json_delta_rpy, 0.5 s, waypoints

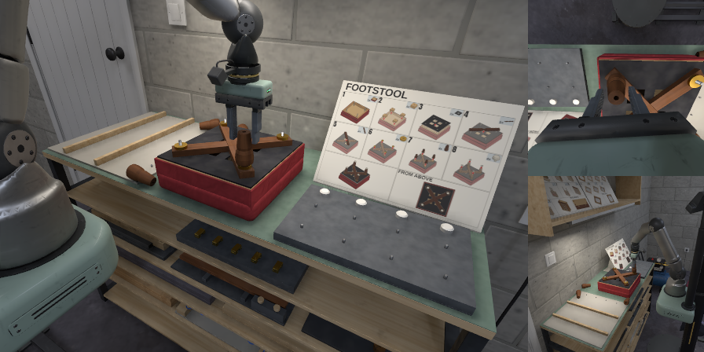R 428 -165 197, 0 0 -100, -10 99 0, 45. Base. Camera -92 -505 457, 75 42 -51, 49 -87 2

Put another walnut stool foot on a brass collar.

{"arm": {"position": {"x": 48.9, "y": 29.6, "z": 65.3}, "rotation": {"roll": 0.6, "pitch": -4.2, "yaw": 5.8}}}
